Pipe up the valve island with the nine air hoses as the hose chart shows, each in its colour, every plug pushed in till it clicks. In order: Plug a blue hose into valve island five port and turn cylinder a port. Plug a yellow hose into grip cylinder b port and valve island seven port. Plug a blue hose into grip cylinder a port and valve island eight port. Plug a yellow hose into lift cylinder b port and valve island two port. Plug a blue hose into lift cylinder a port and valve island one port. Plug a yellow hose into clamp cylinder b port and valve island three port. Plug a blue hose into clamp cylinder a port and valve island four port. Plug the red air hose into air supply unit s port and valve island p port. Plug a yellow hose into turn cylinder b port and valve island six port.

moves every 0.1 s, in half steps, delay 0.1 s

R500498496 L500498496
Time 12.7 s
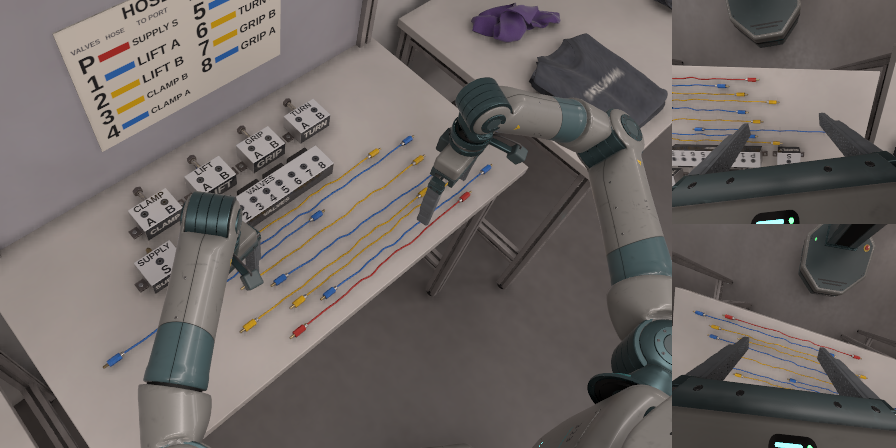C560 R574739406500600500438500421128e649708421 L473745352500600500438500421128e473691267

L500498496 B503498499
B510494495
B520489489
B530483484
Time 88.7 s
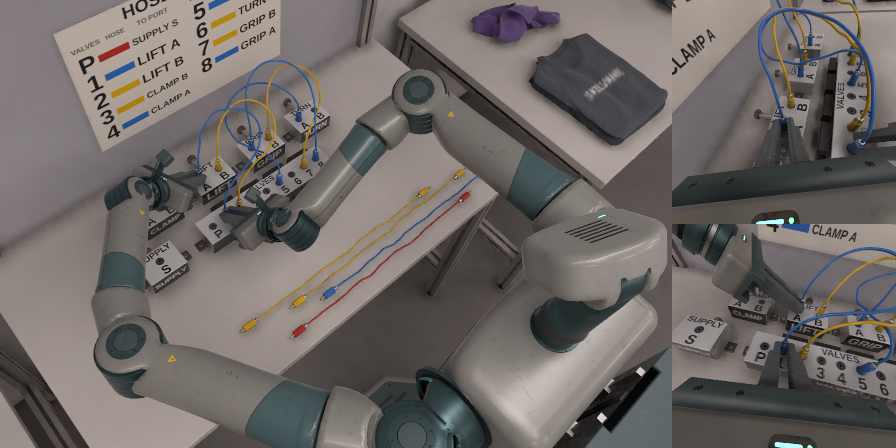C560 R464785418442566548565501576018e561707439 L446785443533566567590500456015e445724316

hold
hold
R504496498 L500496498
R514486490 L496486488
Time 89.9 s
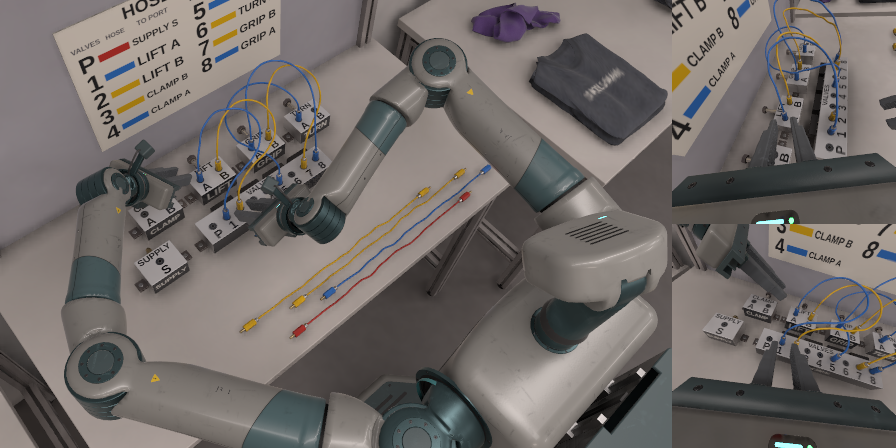C560 R476762408446571545560495580024e564689440 L440765430531572563589502454024e441711305

R578406492501472456500 L497408444468506523500
R588428506499472454500e560418517 L507420438467508525500e512402506
R594444518499472454500 L519432432465508525500
R599462528499470454500 L529446427465508525500
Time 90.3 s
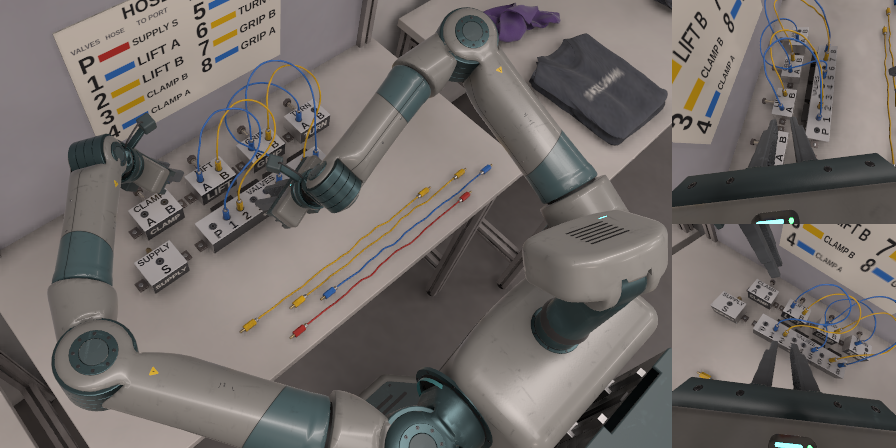C560 R490747408459583538543481588024e574671442 L439750420522586547587505450024e441691304

R603476534499470454500 L540458423465508525500
R605486540501470454500 L548470419465508525500
R605492544501472456500 L552480419465508525500
R603496546501472456500 L556488419465508525500
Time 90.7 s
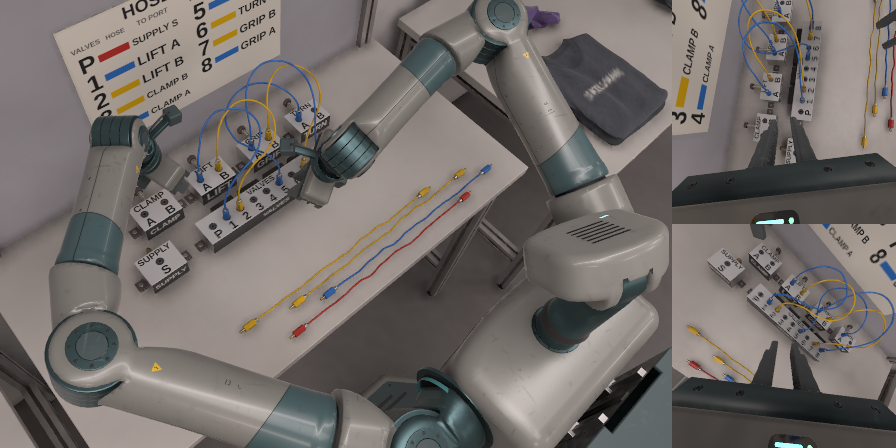C560 R504744413472590533525474593024e583667446 L445745409512594532584507446024e443682302

R603498546499472456500e556492525 L560494419465508525500e518444508
R603502546499472454500 L560496421465508525500e520446514
R603504546501472454500 L560498421465508525500e522448518
R603508546501472454500 L560498421465508525500e524452522
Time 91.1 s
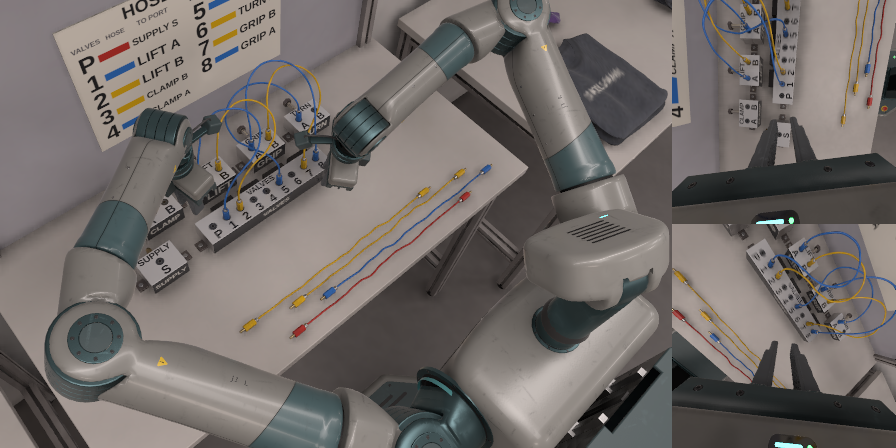C560 R522744421492595530501470595024e594665451 L454744395498599512580509441024e446671302

R603514546501472454500 L562500419466508523500e523458528
R601520546501472454500 L560504419466508523500e525460533
R599528544501472456500 L560508421466508523500
R597536544501472456500 L558516423465508525500
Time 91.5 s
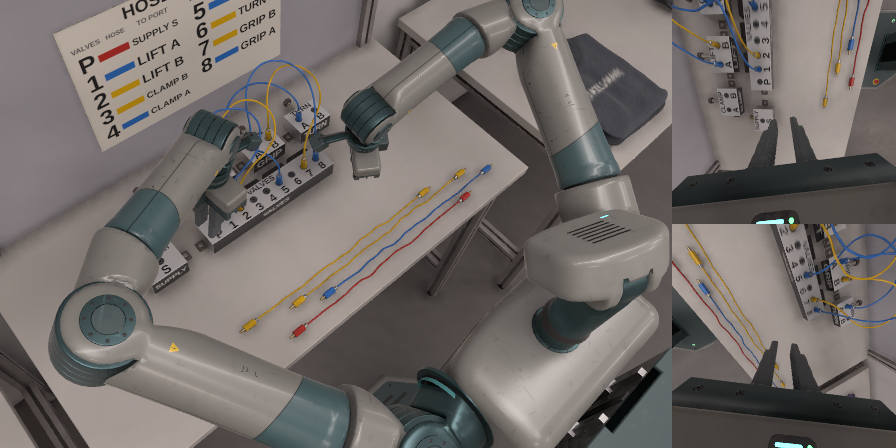C560 R535746427508595531482471594024e598665453 L462744384487599497577508436024e449666304

R595542542501472456500 L557524425465508525500
R593548542501472454500 L553536429465508525500
R589552540501472454500 L549548433465508525500
R585558538501472454500e492524508 L543560439466508523500e532506589
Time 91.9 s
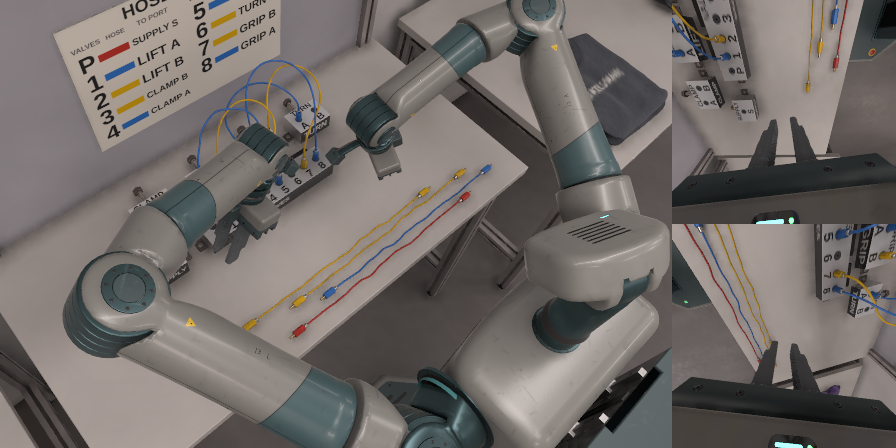C560 R551754435527590534459479589024e602671457 L472750372471593478572506431024e454661314

R585562538501470456500e488510500 L539572447466508523500
R589568538501470456500e486514500 L535586453466506523500
R595574542501472458500e492532508 L533598459468506523500
R599584544501476462500 L529610463472506521500
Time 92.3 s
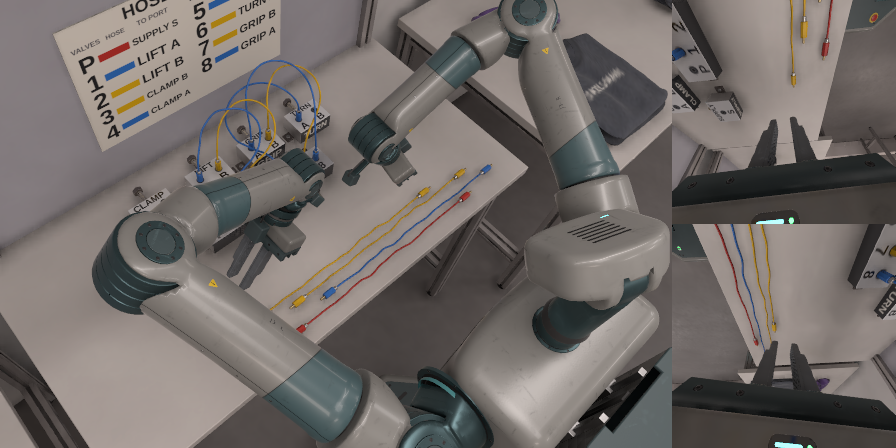C560 R563763441540583539443489582024e601672457 L477760365460584465569503428024e458663326

R597592544501480470500 L525614466478506518500
R583594536500486480500 L521610472486504512500
R565590527500492488500 L516598478492504508500
R542574515 L510578486
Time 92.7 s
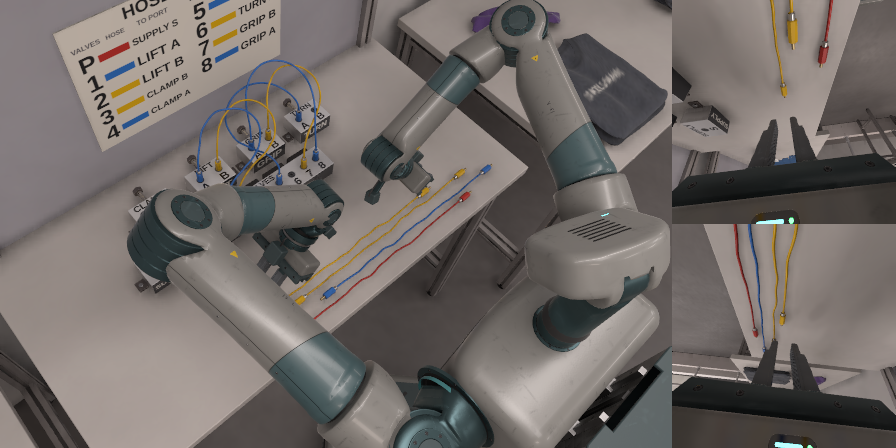C560 R578778448549575544434499575024e602681460 L480778360451575456567500426024e463675342

R522558506e506554512 L506558492
R510534500e504538508 L502534496
R504518498e498528502 L500518498
R502506498
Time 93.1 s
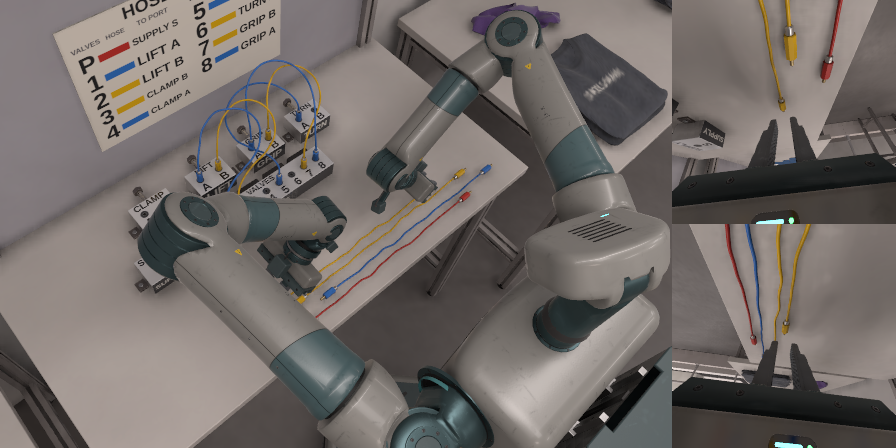C560 R581787449550574544433500575024e604689462 L481787359450574455566500425024e464684347

L502502496
hold
hold
hold
hold
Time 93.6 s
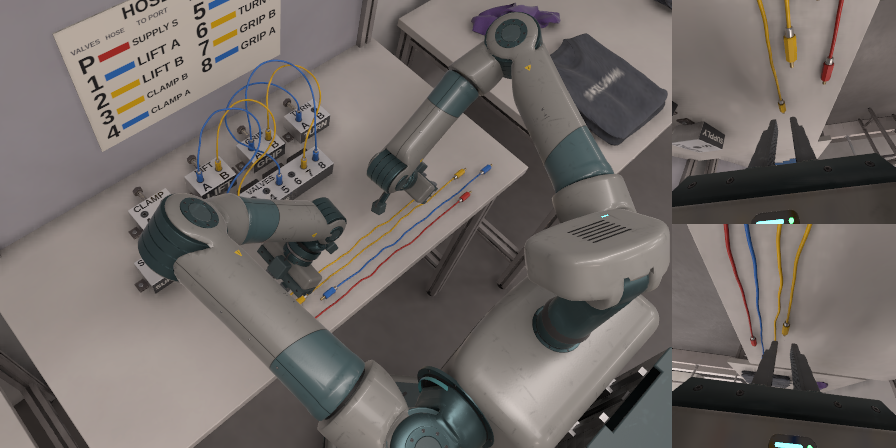C560 R581788449550575544433500575024e604691463 L481788359450574456566500425024e464685347

L500498498
R498498496 L498498498
hold
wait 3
R500512496 L500512496
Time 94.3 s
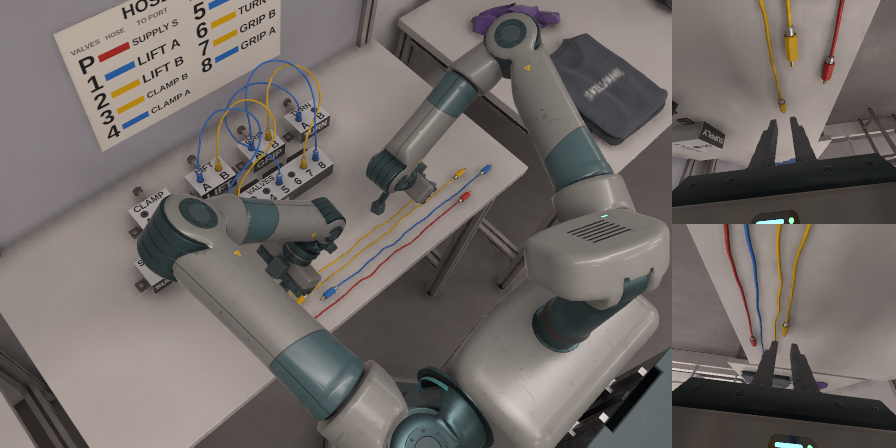C560 R581788449550575544433500575024e604691462 L481788359450574456566500425024e463685347

R500524496 L500524496500498500500
R500540496502498500500 L500540496
R500546496 L498548496
R500546496 L498546496e500534510
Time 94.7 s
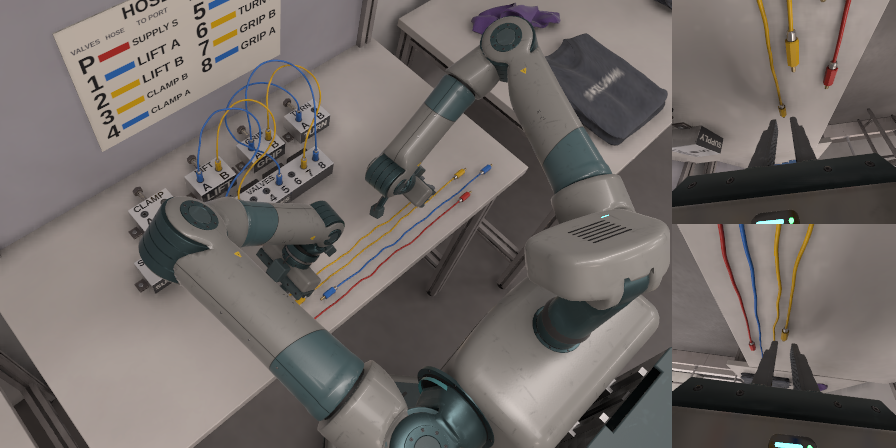C560 R581792449550574545433500574024e603693462 L481792359450574455567500426024e463687347

R500536496 L500538496e500526508
R500522496500500500500 Le502516506
L502512498
R500504498
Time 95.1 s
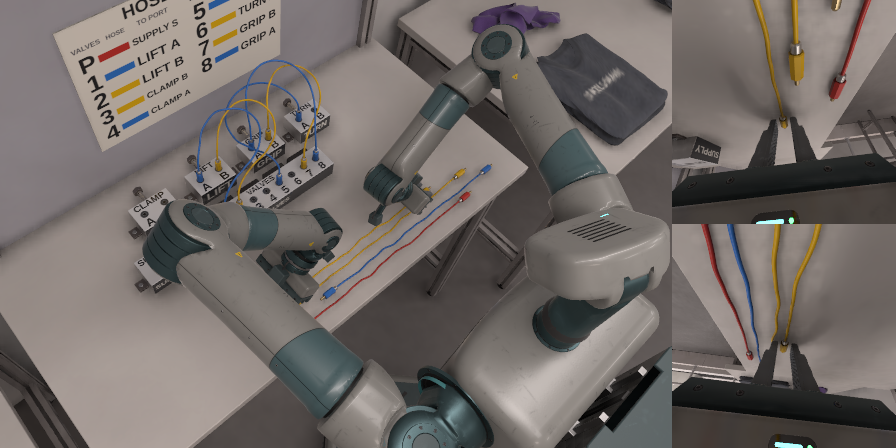C560 R581797449550574545433500574024e600698462 L481797358450574455567500426024e463692349

R500502498500500500476 L500500498500500500476
hold
hold
hold
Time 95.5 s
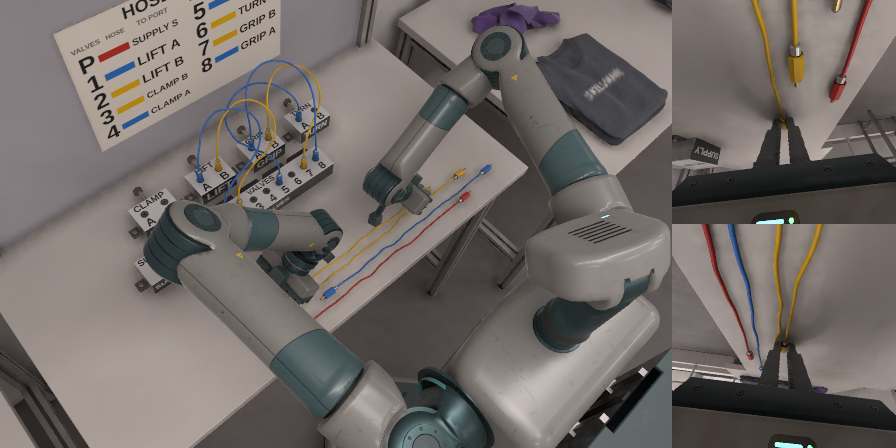C560 R581797448550573545433500574013e600698462 L481798358450574455567500426013e464692349

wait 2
R496486496 L504482502
R492464492 L508462506
R488430488498502506500 L512432508504500496500
R488400486496504508500 L514406508506498492500
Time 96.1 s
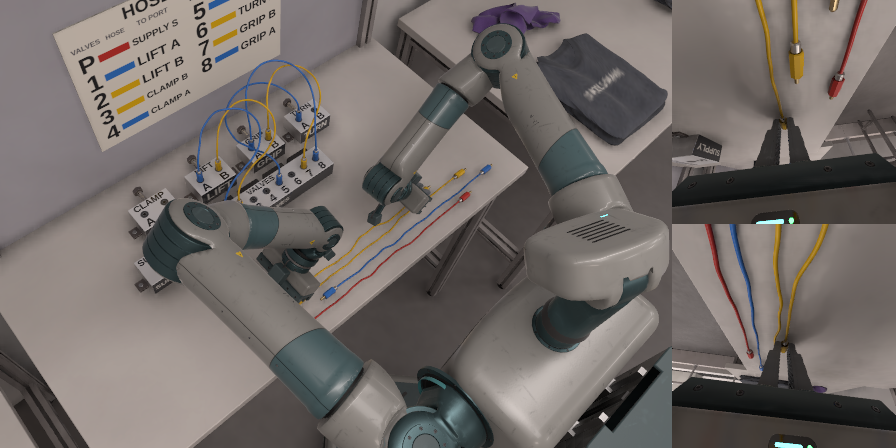C560 R580795448550574545433500574013e600697462 L481795359450574455567500426013e464691349

R490376488492510516500 L512382506512496484500e479404438
R492364490488514524500 L508370504516492476500
R492364492481518530500e612406504 L504368504521490468500
R490372494477522536500e624418500 L500374504521488462500
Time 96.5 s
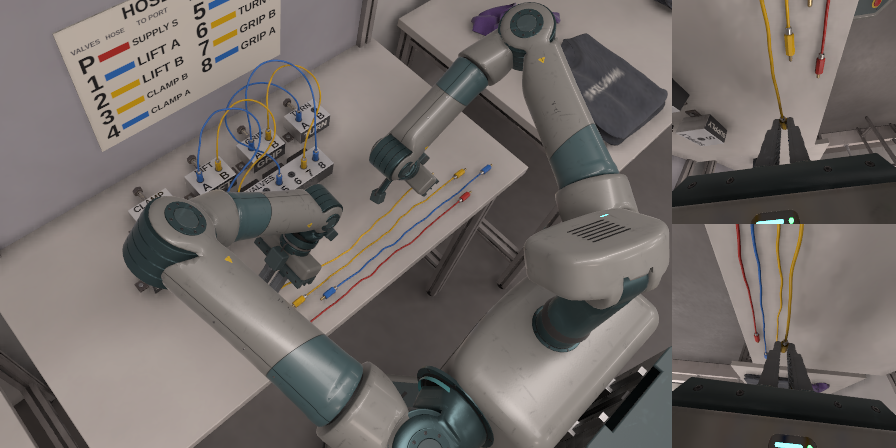C560 R578774446543582538438497578013e613681463 L483775361460583460569499428013e459673336

R480380494475524536500 L492380510523486458500
R470390493475526538500 L484388518523486456500
R454400495475526538500 L467396529523484454500
R440412495477528538500 L451406541523482456500
